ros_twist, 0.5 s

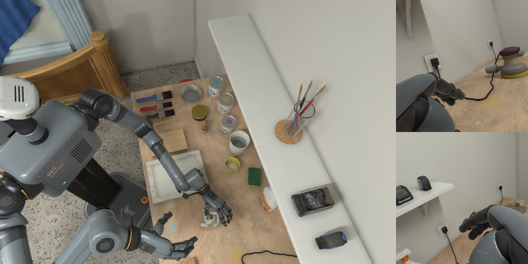R 604 -3 1402, 21 72 -66, 96 -28 1, 88, tips 17 -5 123, 28 99 125, 6 99 125, -17 99 121. L 677 159 955, 41 -41 -82, -90 -5 -43, 96, tips 17 12 122, 29 -101 125, 6 -104 125, -18 -105 122. Camera 692 -65 2240, -22 39 -89, 86 51 1

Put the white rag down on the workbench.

right_twist: {linear: {x: 0.000, y: 0.000, z: 0.000}, angular: {x: 0.00, y: 0.00, z: 0.00}}
right_gripper: {position: 0.088}
right_thumb: {thumb_x: 0.000, thumb_y: 0.000, thumb_z: 0.000}
right_index: {index_x: 0.000, index_y: 0.000, index_z: 0.000}
right_middle: {middle_x: 0.000, middle_y: 0.000, middle_z: 0.000}
right_ring: {ring_x: 0.000, ring_y: 0.000, ring_z: 0.000}
left_twist: {linear: {x: -0.086, y: 0.012, z: 0.156}, angular: {x: 0.00, y: 0.00, z: 0.00}}
left_gripper: {position: 0.096}
left_thumb: {thumb_x: 0.000, thumb_y: 0.000, thumb_z: 0.000}
left_index: {index_x: 0.000, index_y: 0.000, index_z: 0.000}
left_middle: {middle_x: 0.000, middle_y: 0.000, middle_z: 0.000}
left_ring: {ring_x: 0.000, ring_y: 0.000, ring_z: 0.000}
